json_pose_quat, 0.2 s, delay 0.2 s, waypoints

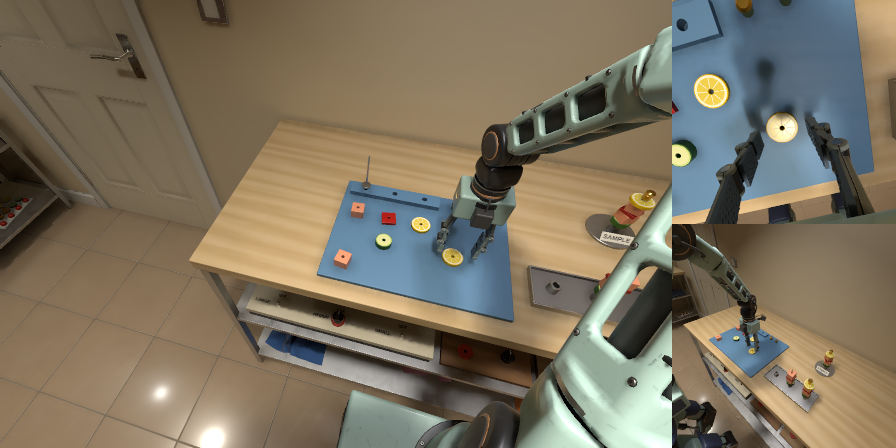R 469 9 61, 0 -1 -100, 3 -100 1, 62. Base. Camera -7 157 659, 60 18 -78, 28 -96 0
{"arm": {"position": [0.469, 0.009, 0.061], "rotation": [0.003, 1.000, 0.013, -0.001], "gripper": 0.062}, "base": [0.000, 0.000, 0.000]}

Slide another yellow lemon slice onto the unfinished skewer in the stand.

{"arm": {"position": [0.470, 0.011, 0.059], "rotation": [0.001, 1.000, 0.013, 0.001], "gripper": 0.061}, "base": [0.001, 0.000, 0.000]}
